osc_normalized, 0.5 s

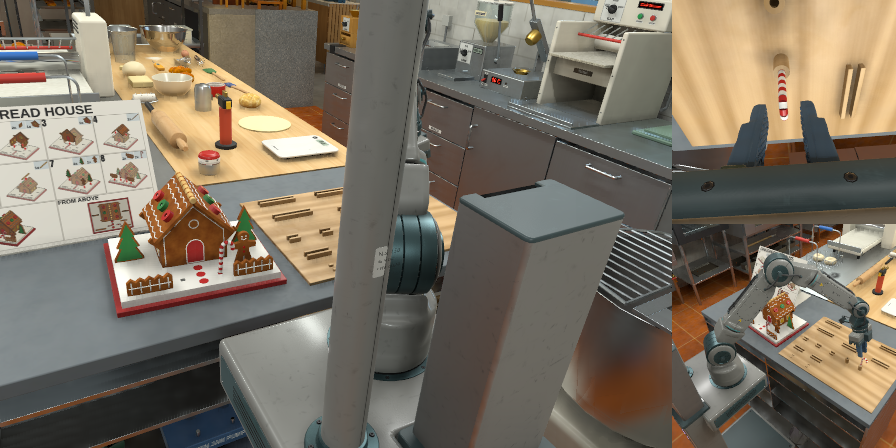R 510 -390 118, 1 -25 -97, 100 0 1, 26. Base. Camera -429 406 603, 75 -47 -46, -50 -87 8

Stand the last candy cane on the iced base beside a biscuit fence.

[-0.005, -0.064, -0.245, 0.000, 0.000, 0.000, 0.52, 0.000, 0.000, 0.000]
